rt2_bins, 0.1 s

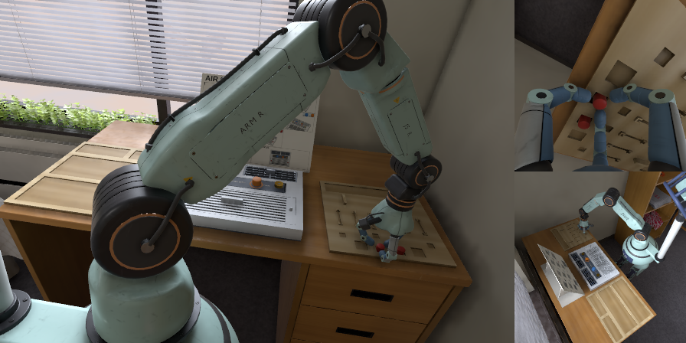R 248 -456 8, 1 0 -100, 100 3 1, 30, tips 0 -23 132, 20 12 132, -20 12 132. Base. Camera -325 -175 562, 84 7 -54, 13 -99 7

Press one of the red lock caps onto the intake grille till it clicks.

0 128 128 128 128 128 128 217 128 128 128 128 128 128 128 128 128 128 128 128
